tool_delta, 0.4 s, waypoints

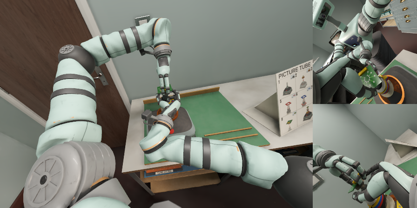R 0 244 339, -27 -12 95, 96 0 27, 32, tips 13 9 104, 13 70 105, 5 37 63. L -4 229 352, -1 100 -1, -8 0 100, 49, tips 12 -8 105, 20 -71 106, 5 -70 105. Base. Head 44 32. Camera 1291, -10 65 75, 99 15 0

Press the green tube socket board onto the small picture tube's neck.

R500501509500500500479t500514500i500484500m500500500 L499499500500500500478t502484498i499511499m500510498 E500500
